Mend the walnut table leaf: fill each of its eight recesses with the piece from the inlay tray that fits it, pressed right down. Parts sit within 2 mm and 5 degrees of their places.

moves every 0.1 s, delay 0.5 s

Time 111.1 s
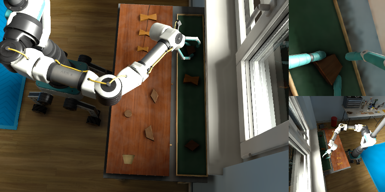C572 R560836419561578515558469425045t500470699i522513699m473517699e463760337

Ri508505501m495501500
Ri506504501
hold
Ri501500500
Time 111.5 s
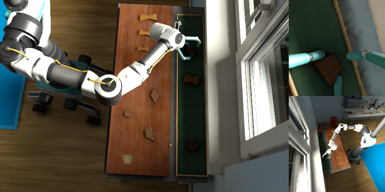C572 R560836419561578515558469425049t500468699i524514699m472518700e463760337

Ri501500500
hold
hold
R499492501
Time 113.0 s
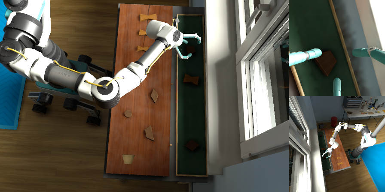C572 R556827417561578515558469425065t500461699i534520700m466520700e462755333

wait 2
R501502502
R504505503
R509511505
R512515506
R512518506
R510518505
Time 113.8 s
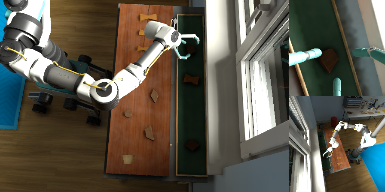C572 R554827416561578516559469426065t500461699i534520700m466520700e461755331

R507513503
R503509502
R501504501
hold
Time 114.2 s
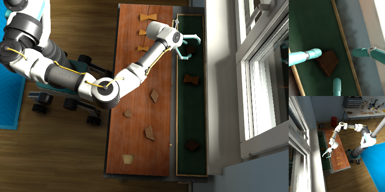C572 R557830417561578516559469426065t500461699i534520700m466520700e462757334

hold
hold
R499499501t500502500i497498500m502498500
R499500501t500505500i496497500m504497500
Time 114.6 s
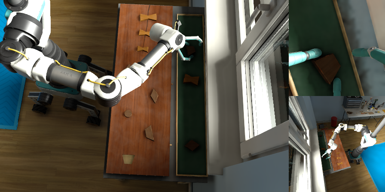C572 R559835418561578516559469426065t500461699i534520700m466520700e463760336

Ri496497500m504497500
Rt500505500i495498500m504497500
Rt500505500i496498500m504498500
Ri494497499m506497499
Rt500504499m506497498
Rt500505499i495497499m506495499
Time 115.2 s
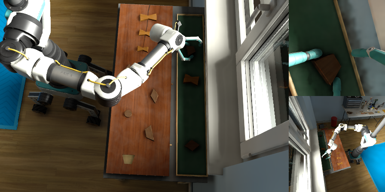C572 R560835418561578516559469426063t500462699i533519700m467519700e463761337

hold
Rm504494499
Rt500503500m503494499
Ri501501500m502495499
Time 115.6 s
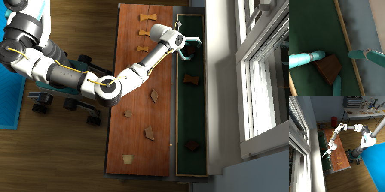C572 R560836418561578516559469426050t500468699i526515699m472517700e463761337

R499497501t500502500i503501501m501497500
R498495501
R495488500t500502499i502501500
R489479498t500501500
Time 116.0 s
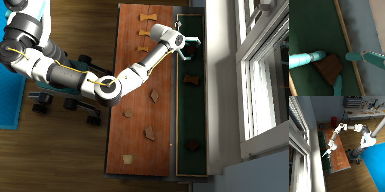C572 R560836418561578516559469426045t500469699i522513699m474517700e463761337

R483471493500501500500i501501500m502498499
R478467487500502500500t500503500i499500500m504496499
R475470477500506500500t500505499i498499500
R470478464500512501500m504496499
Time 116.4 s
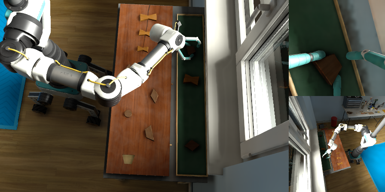C572 R560835418561578516559469426047t500469700i524513699m473516700e463760336

R464487452499519501500t500503499m503496499e483482468
R459494443499525501500i501500500m502496499
R456497439499529500500t500502500m502497500
R455499437500531500500t500502500i501501500
